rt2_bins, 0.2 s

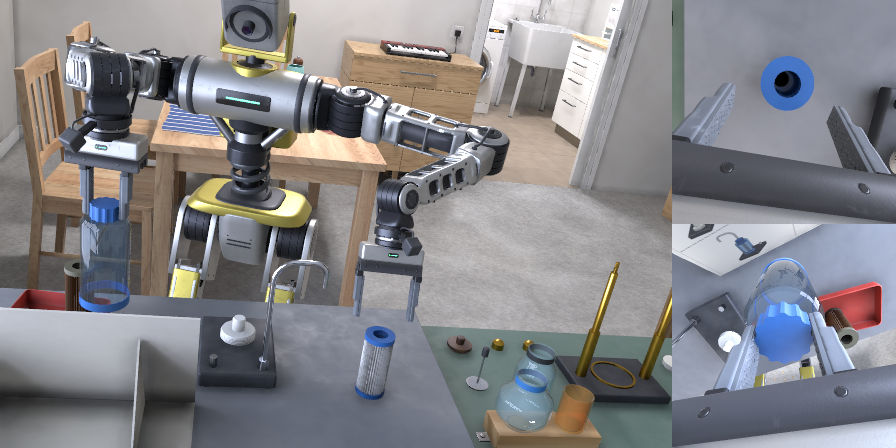R 581 -78 335, -1 0 -100, 9 -100 0, 45. L 417 373 159, 31 6 -95, 20 -98 0, 86. Base. Camera 1534 371 796, -91 -9 -40, -16 98 14

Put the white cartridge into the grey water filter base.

0 128 128 128 128 128 128 173 128 128 128 128 128 129 55 128 128 128
